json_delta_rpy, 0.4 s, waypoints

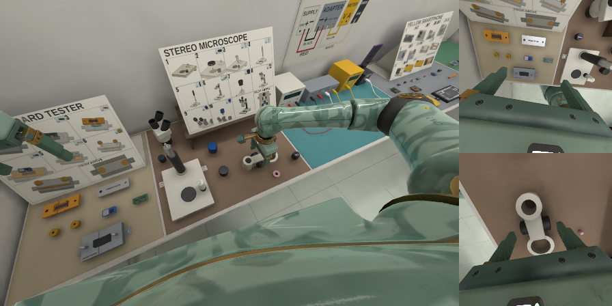R 409 -226 58, -1 0 -100, 99 13 -1, 83. L 404 346 309, 2 0 -100, 1 -100 0, 110. Base. Camera 133 -19 604, 50 -15 -85, -28 -96 0

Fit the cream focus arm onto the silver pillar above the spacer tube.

{"right": {"position": {"x": 0.1, "y": -0.4, "z": -38.3}, "rotation": {"roll": 0.0, "pitch": -0.1, "yaw": 0.0}, "grip": 0.76}}
